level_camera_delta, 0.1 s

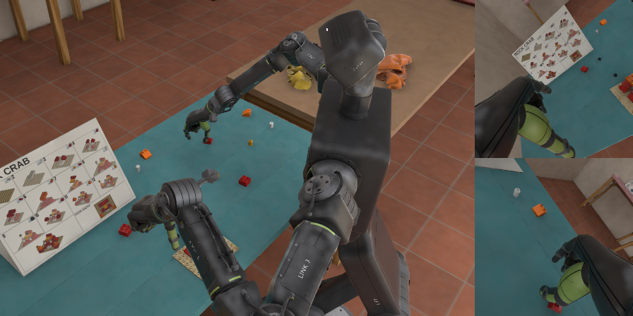R -113 1106 1391, 0 100 0, -98 0 22, 30, tips 15 16 124, 15 77 126, 6 43 75, -10 40 66, -21 39 60. L -152 828 698, 0 100 0, 76 0 -65, 72, tips 15 12 123, 15 -105 124, 6 -44 74, -10 -40 66, -22 -40 59. Base. Camera 1164, 2 65 76, 100 -4 0

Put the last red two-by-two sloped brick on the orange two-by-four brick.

R501501502500500500499t500501500i500500500m500500500r500500500l500500500 L501499503500500500499t500500500i500500501m500500500r500500500l500500500 B481460500
